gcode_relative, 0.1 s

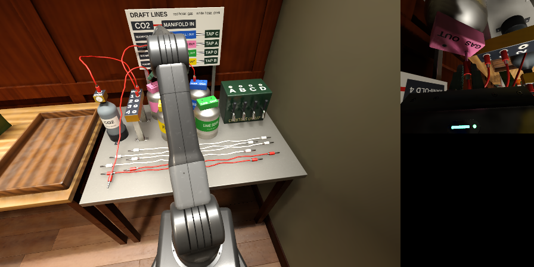R 782 221 262, 17 64 -75, -97 25 0, 14. Base. Head -2 45. Camera -86 -3 697, 71 -3 -71, -4 -100 0

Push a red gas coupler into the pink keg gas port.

G91 G1 X-0.1 Y-0.5 Z-0.9 A0.6 B0.1 C0.0 S0.0
